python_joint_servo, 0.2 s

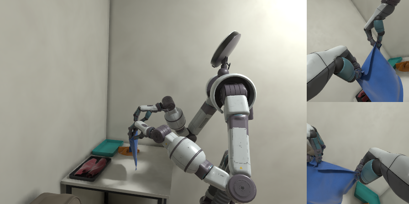R joints 34 14 -39 134 -9 -88 33, 589 24 350, 46 7 -88, 87 16 47, 0, tips 20 49 152, 28 65 155, 6 64 154. L joints 3 35 0 131 51 -36 -11, 573 195 302, 59 -36 -72, -61 38 -69, 0, tips 21 -50 152, 29 -65 155, 6 -62 153. Torso joints 553. Base. Camera 266 1400 704, 16 -98 -14, -98 -17 6
right.servo_j([0.594, 0.252, -0.676, 2.337, -0.149, -1.528, 0.575])
right.gripper.move(0.000)
right.move_thumb(0.020, 0.049, 0.152)
right.move_index(0.028, 0.065, 0.155)
right.move_middle(0.006, 0.064, 0.154)
left.servo_j([0.052, 0.613, 0.009, 2.292, 0.894, -0.623, -0.186])
left.gripper.move(0.000)
left.move_thumb(0.021, -0.050, 0.152)
left.move_index(0.029, -0.065, 0.155)
left.move_middle(0.006, -0.062, 0.153)
torso.move(0.553)
base.move(0.000, 0.000, 0.000)

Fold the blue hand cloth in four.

right.servo_j([0.582, 0.252, -0.664, 2.314, -0.104, -1.543, 0.567])
right.move_thumb(0.024, 0.070, 0.144)
right.move_index(0.029, 0.049, 0.148)
right.move_middle(0.006, 0.057, 0.151)
left.servo_j([0.111, 0.651, -0.012, 2.286, 0.881, -0.765, -0.122])
left.move_thumb(0.024, -0.070, 0.144)
left.move_index(0.029, -0.049, 0.148)
left.move_middle(0.007, -0.057, 0.151)
